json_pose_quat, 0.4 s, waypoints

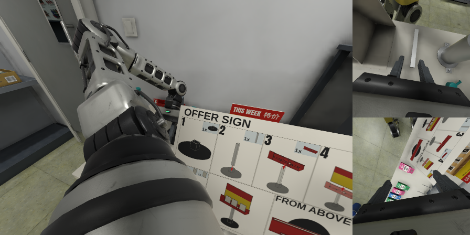R 403 10 354, 0 0 -100, 0 100 0, 110. L 136 423 84, -46 -51 -73, -73 69 -3, 38. Base. Head 71 36. Camera 69 83 433, 27 77 -58, 94 -33 0
{"right": {"position": [0.403, 0.010, 0.354], "rotation": [0.000, 0.000, -1.000, 0.001], "gripper": 0.110}, "left": {"position": [0.136, 0.423, 0.084], "rotation": [0.334, 0.364, -0.855, 0.158], "gripper": 0.038}, "base": [0.000, 0.000, 0.000], "head": [1.231, 0.621]}

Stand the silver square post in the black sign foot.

{"right": {"position": [0.403, 0.010, 0.355]}, "left": {"position": [0.090, 0.390, 0.019], "rotation": [0.344, 0.387, -0.840, 0.162]}}
